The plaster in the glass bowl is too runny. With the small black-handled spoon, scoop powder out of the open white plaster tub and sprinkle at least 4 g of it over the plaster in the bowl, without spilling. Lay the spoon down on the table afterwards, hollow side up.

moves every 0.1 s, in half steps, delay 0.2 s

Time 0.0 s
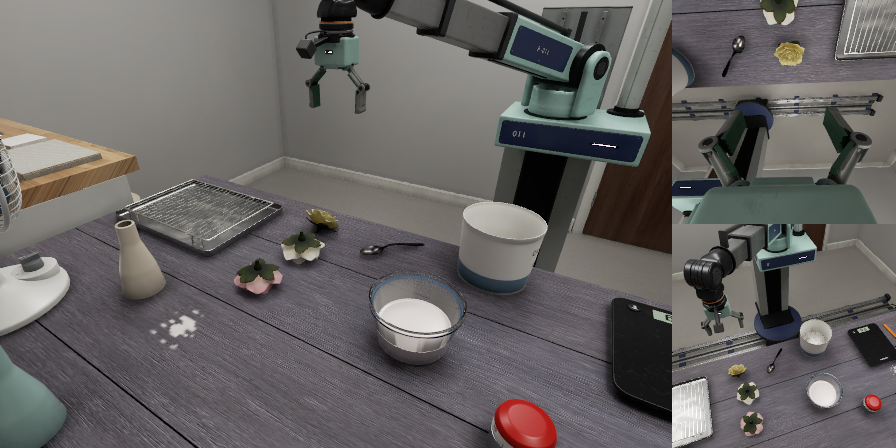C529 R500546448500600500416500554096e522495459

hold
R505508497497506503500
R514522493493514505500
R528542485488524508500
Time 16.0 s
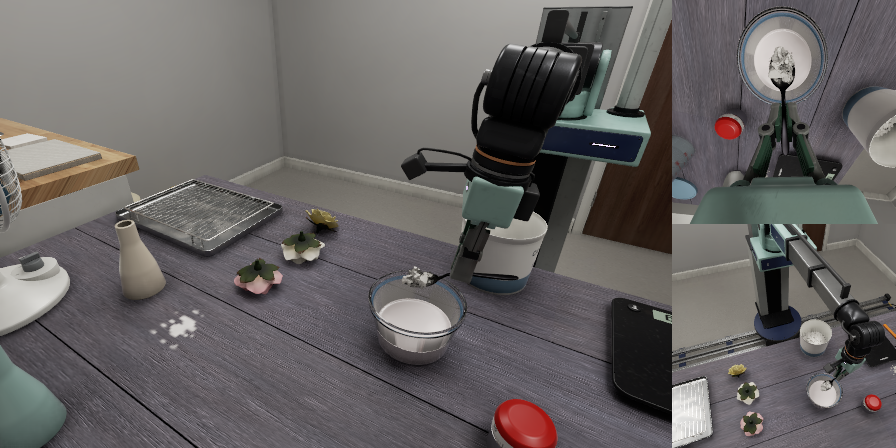C529 R540575352494600502530500595006e555520372

R485500506488500459500
R483498504488500459500
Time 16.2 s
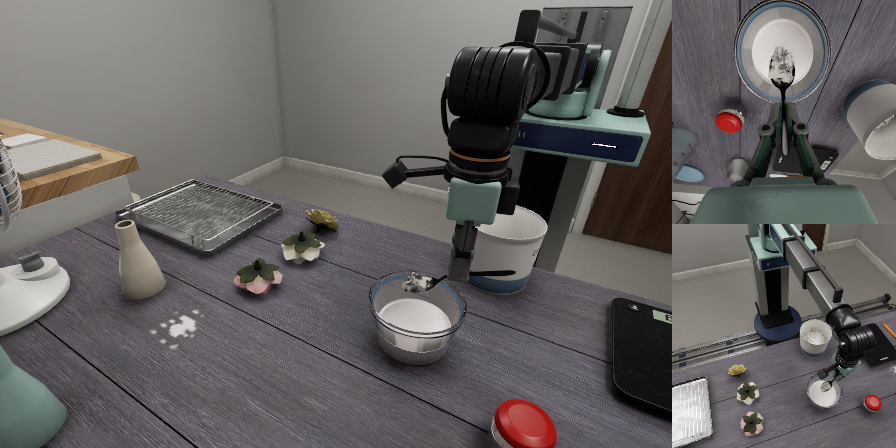C529 R539576352504600499530500595006e551521374

R483498504488500459500
R485498506488500459500
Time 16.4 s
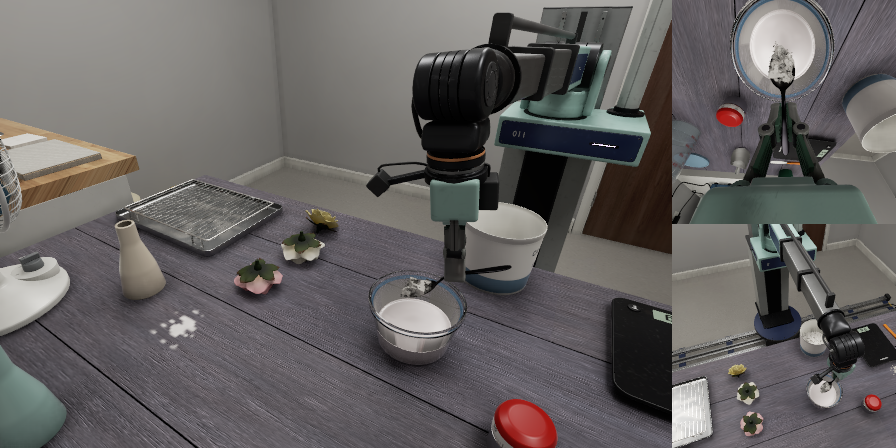C529 R537576353519598494530500595006e540522377

R485496506486500460500
R485492506486500457500
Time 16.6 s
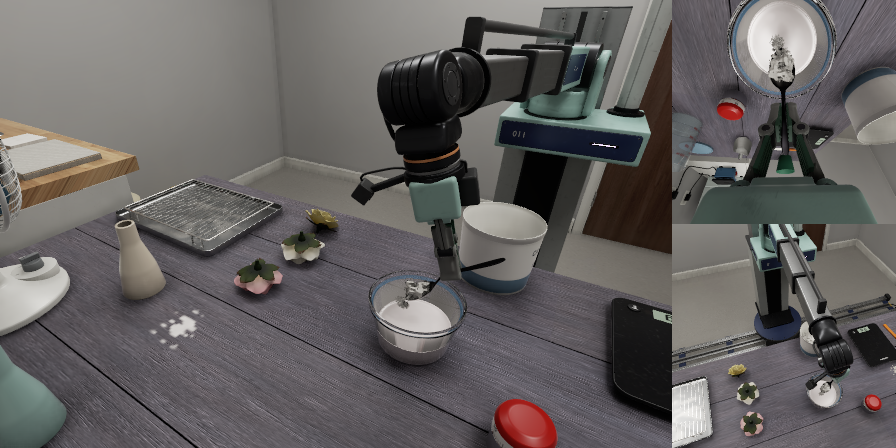C529 R536576353529595491530500595006e536523378

R486490504488500459500
R487490503488500459500
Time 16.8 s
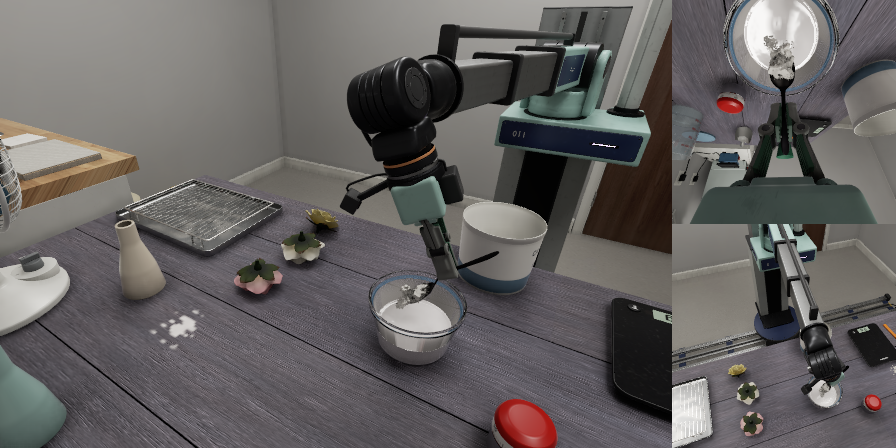C529 R535575354543589487530500595006e525526381

R487492503486500460500
R489494504487500463500
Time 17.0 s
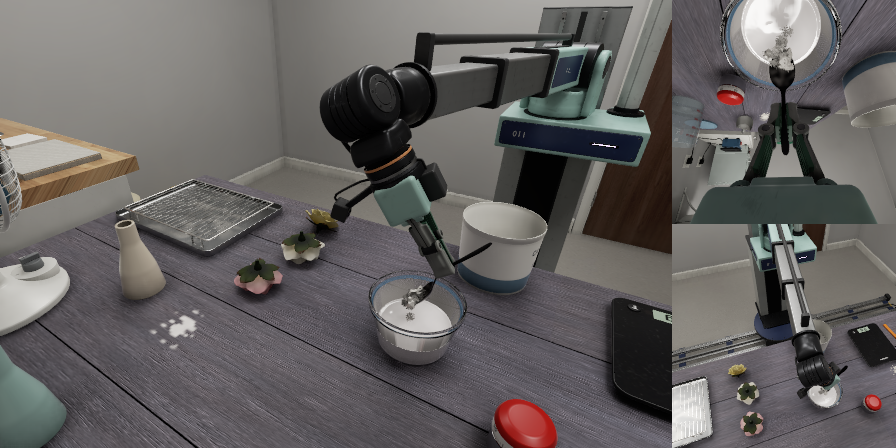C529 R534574354554582483530500595006e518529382

R492496504492500475500
R497498500496500486500
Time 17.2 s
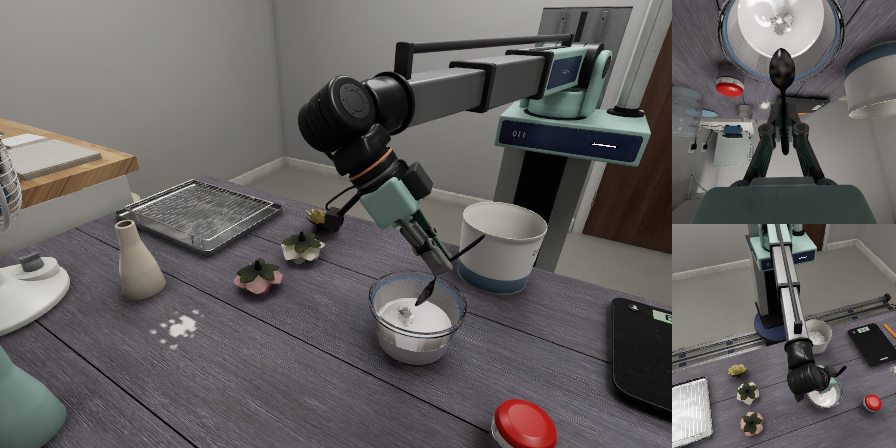C529 R533574354561577481530500595006e515531383

hold
hold
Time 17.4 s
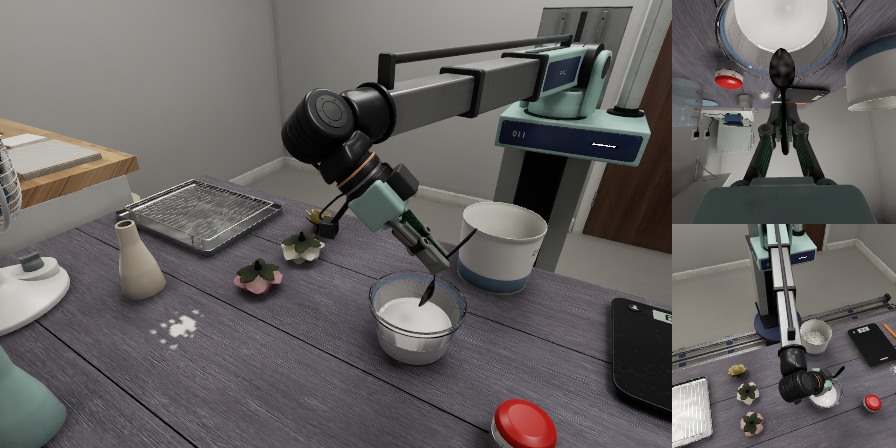C529 R532573355569569478530500595006e510534385

hold
hold
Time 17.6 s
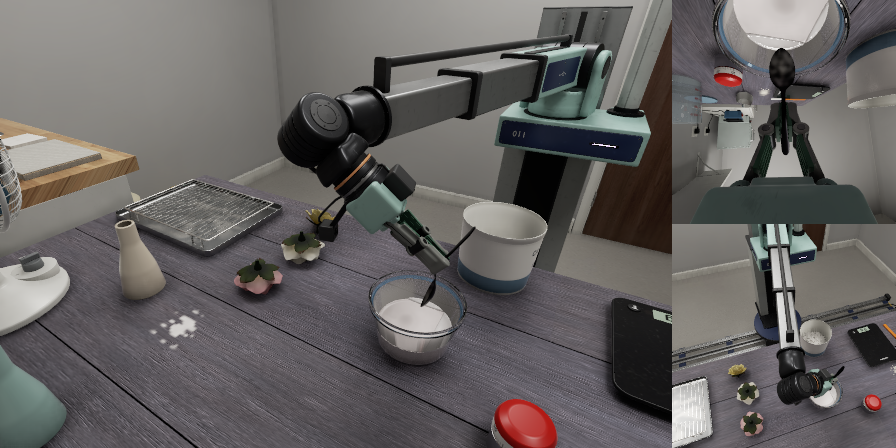C529 R532573354570568478530500595006e510535385

R508484506506498515500
R518470512510494532500
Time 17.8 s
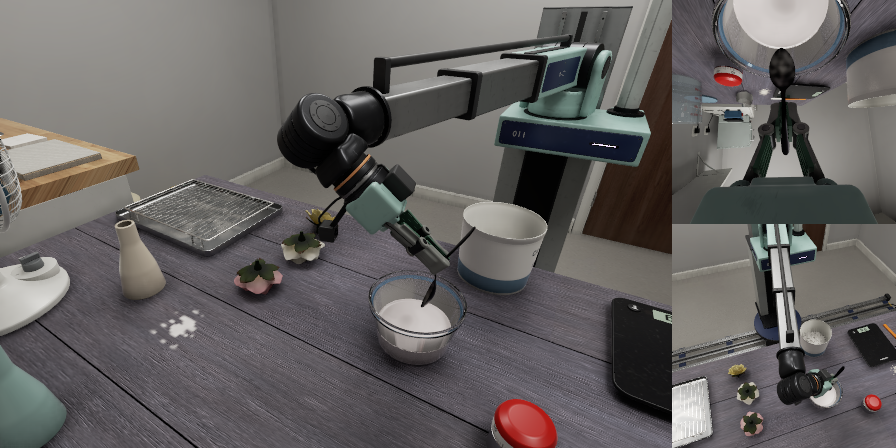C529 R532573355570568478530500595006e510535385

R528456523513490547500
R530458533514486556500
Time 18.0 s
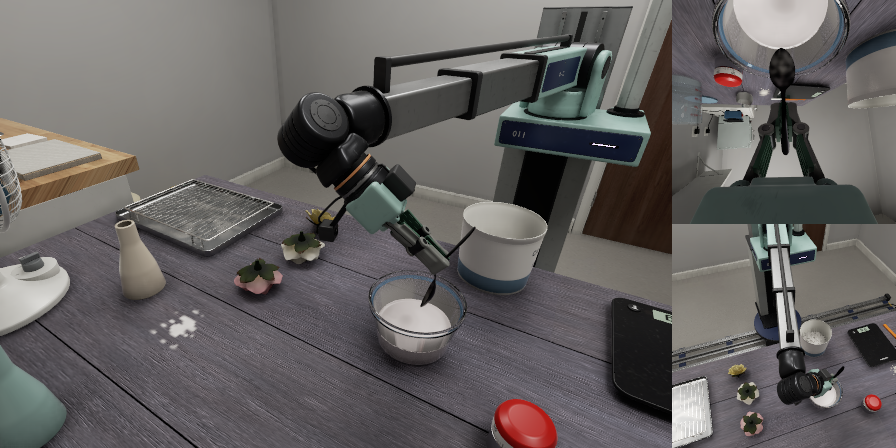C529 R532573355569569479530500595006e511533385

R525474549514482558500
R522492562513480560500
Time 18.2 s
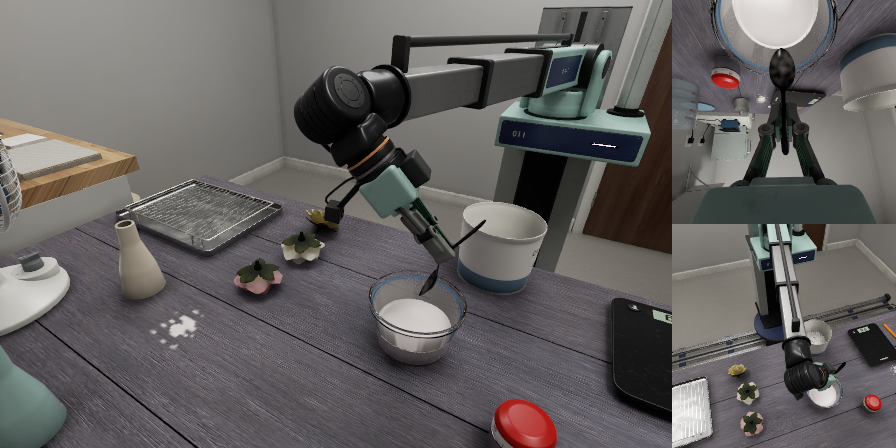C529 R535568357556581485526500596006e523521384

R513506581512478561500
R508516594510476560500
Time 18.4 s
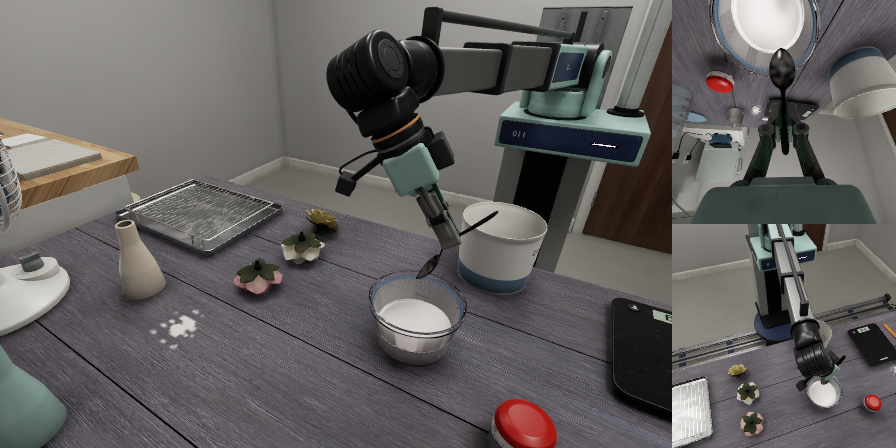C529 R537566361541591491521500598006e533516386

R499520611507472558500
R493522621504470555500
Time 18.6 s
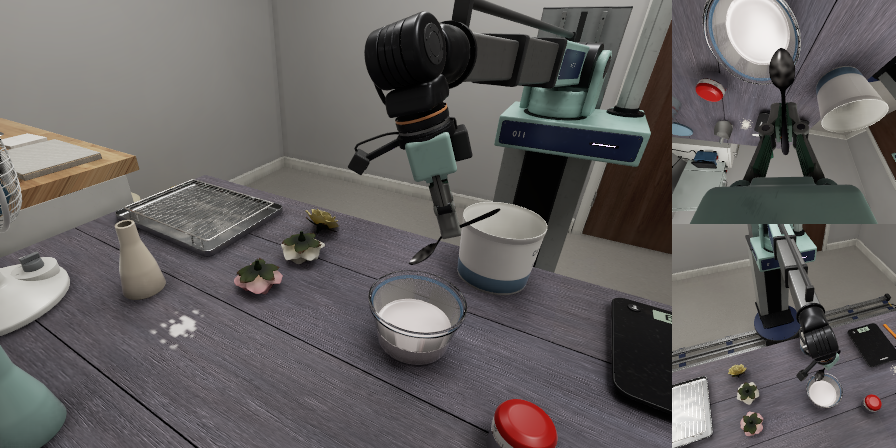C529 R538567367529596495516500599006e538515388

R490524629501470552500
R487528629499472551500
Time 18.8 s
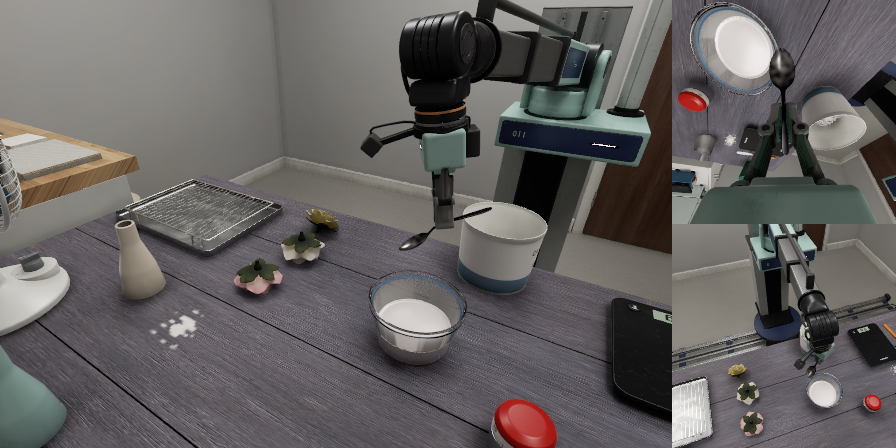C529 R538568376511599499508500600006e548515396

R484536619497474544500
R482544607498478537500
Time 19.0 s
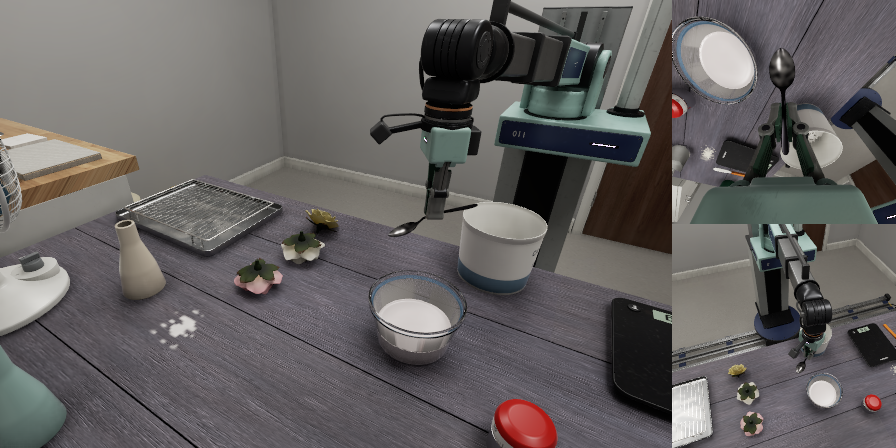C529 R538571387495600499498501600006e556516407

R480558593496480530500
R482570581497482526500
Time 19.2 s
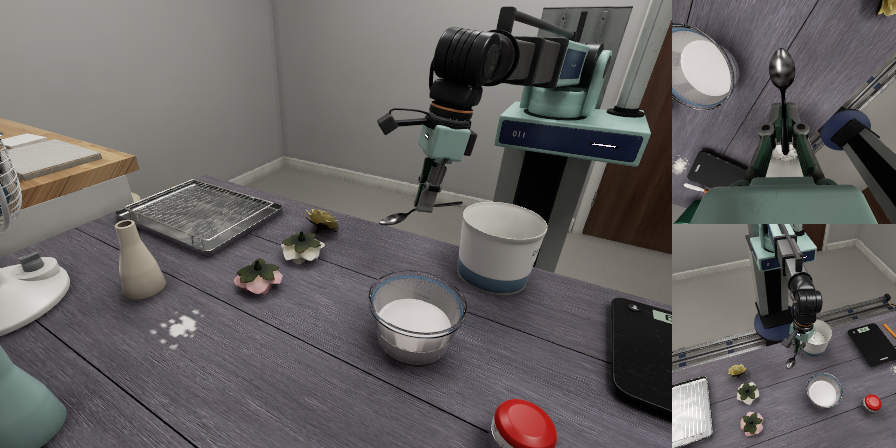C529 R536573398481598498490500599006e563520419

R485580571496484520500
R485586563496488517500
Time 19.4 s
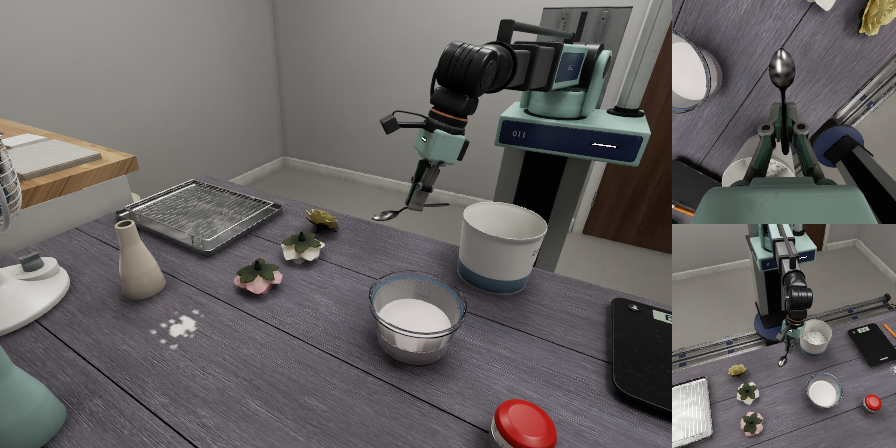C529 R534580409470595494482500598006e569529432

R488590549497490513500
R492586538497492510500
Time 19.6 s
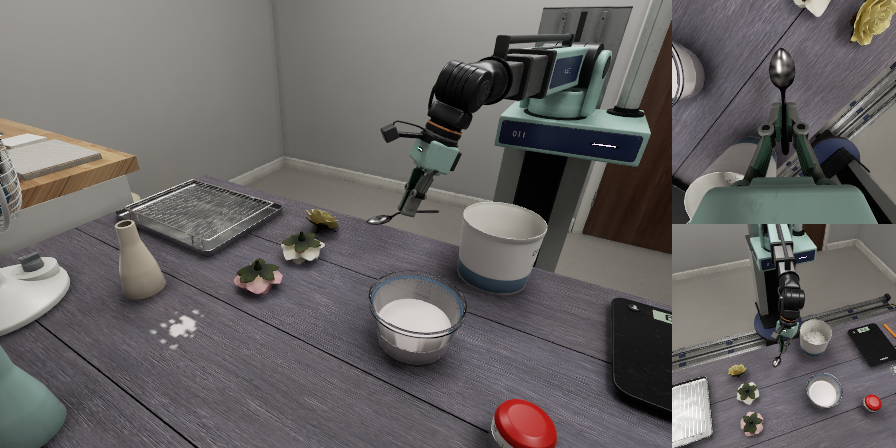C529 R533587415464593492477500597006e571536439

R497572523
R500556510
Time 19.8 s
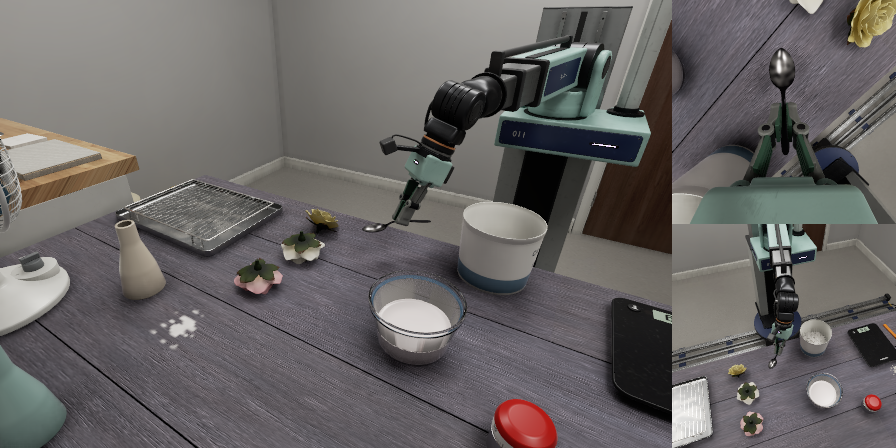C529 R532593418461592490475500597006e571540442

R500542503
R500534500
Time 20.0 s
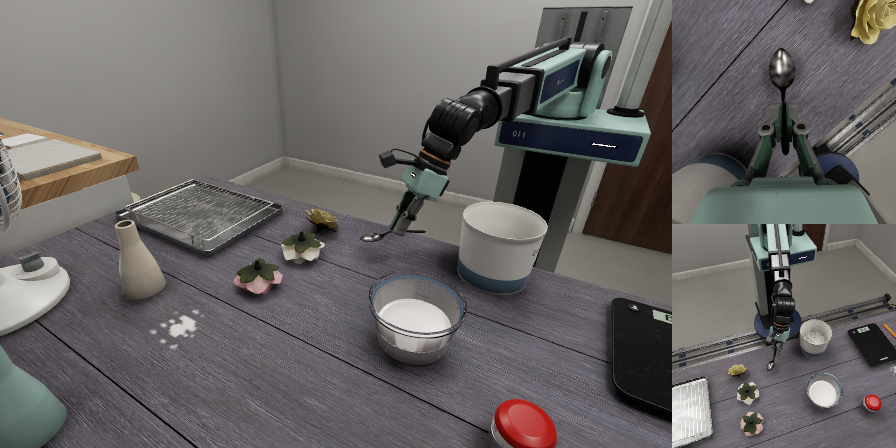C529 R531601421459591488473500596006e572548445

R500522500
hold
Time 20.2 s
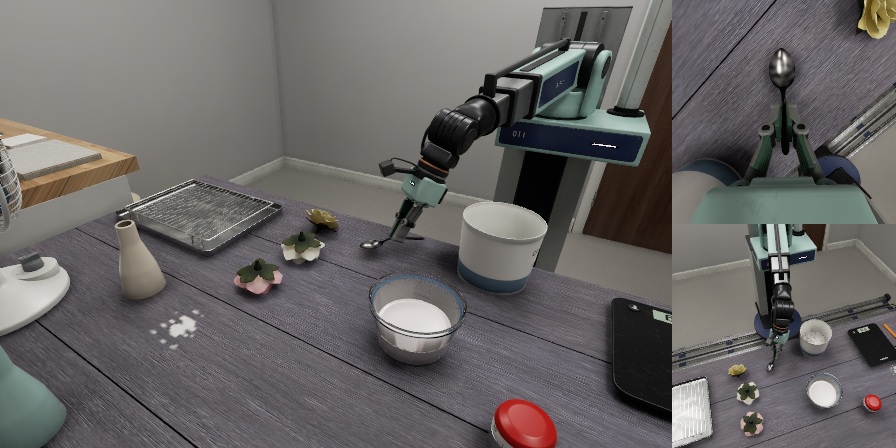C529 R531605421459591488473500596006e572551445

R500502500
hold
